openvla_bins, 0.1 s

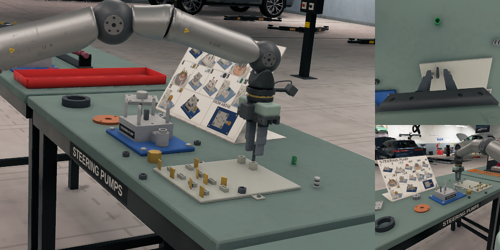R 163 57 1491, -8 97 25, 50 25 -83, 30. Base. Camera 460, 7 -96 -25

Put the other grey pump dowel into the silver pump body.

128 128 129 128 128 128 69 128 128 128
